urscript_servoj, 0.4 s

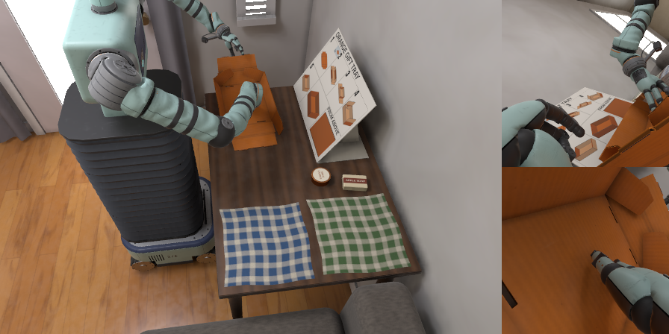R joints 54 15 -74 72 72 -52 -22, 431 71 2, 25 -10 -96, -10 99 -13, 25, tips 46 87 62, 22 120 81, 4 129 86. L joints 16 72 -53 76 -9 65 27, 399 354 85, 36 -58 -73, -39 61 -69, 44, tips 11 -1 101, 13 -78 102, 5 -36 62. Torso joints 298. Base. Camera 290 -987 1063, 7 60 -79, 99 -13 -1
servoj([0.9500, 0.2646, -1.2840, 1.2606, 1.2590, -0.8992, -0.3921]) # right
rq_move(176) # right
set_thumb([0.046, 0.087, 0.062]) # right
set_index([0.022, 0.120, 0.081]) # right
set_middle([0.004, 0.129, 0.086]) # right
servoj([0.2812, 1.2491, -0.9250, 1.3321, -0.1505, 1.1402, 0.4648]) # left
rq_move(116) # left
set_thumb([0.011, -0.001, 0.101]) # left
set_index([0.013, -0.078, 0.102]) # left
set_middle([0.005, -0.036, 0.062]) # left
set_torso([0.298])
set_base([0.000, 0.000, 0.0000])

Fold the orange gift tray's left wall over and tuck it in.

servoj([0.9635, 0.2403, -1.3044, 1.2246, 1.2547, -0.9377, -0.3746]) # right
rq_move(223) # right
set_thumb([0.047, 0.087, 0.062]) # right
set_index([0.023, 0.117, 0.085]) # right
set_middle([0.011, 0.116, 0.097]) # right
servoj([0.2238, 1.1927, -0.8719, 1.1420, -0.1273, 1.3159, 0.3641]) # left
rq_move(113) # left
set_thumb([0.012, -0.001, 0.101]) # left
set_middle([0.005, -0.037, 0.062]) # left
